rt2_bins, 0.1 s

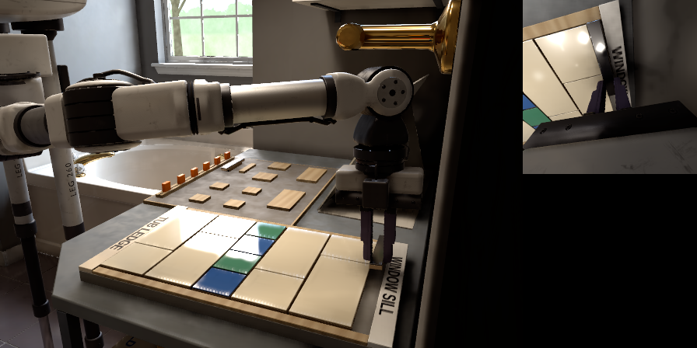R 899 182 57, 9 -5 -99, 97 23 7, 16. Base. Camera 1070 -339 339, -56 77 -30, 81 58 0

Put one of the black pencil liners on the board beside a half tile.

0 128 128 127 128 128 128 255 128 128 128
